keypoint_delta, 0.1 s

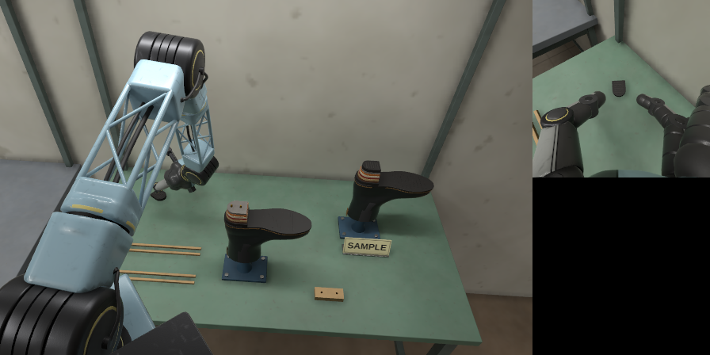R -309 1012 1035, -52 69 50, 69 1 72, 52, tips 0 -39 176, 30 125 157, 0 37 178, -30 123 159. Base. Camera 1151, 3 69 72, 100 -4 0

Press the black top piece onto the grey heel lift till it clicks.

R476539528496501487496501499t500500500i500500501m500500500r500502498 B500500500
